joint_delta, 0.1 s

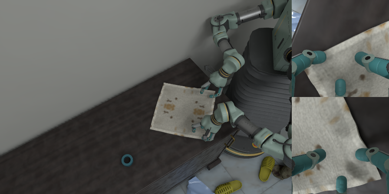R joints 73 -10 -94 104 82 -109 -62, 381 201 865, 38 23 -89, -76 -47 -45, 50, tips 0 -33 147, 29 17 147, -27 18 147. L joints 76 88 -94 127 82 -76 -100, 384 448 866, 33 7 -94, 92 19 34, 50, tips 0 33 146, 29 -16 147, -28 -16 146. Torso joints 354. Camera 461 896 1908, 20 -48 -85, -96 -26 -9

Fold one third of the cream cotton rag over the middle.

R532514548464516507446499t500500500i500500500m499499500 L558438540421633406465501t500501500i500500499m500500500
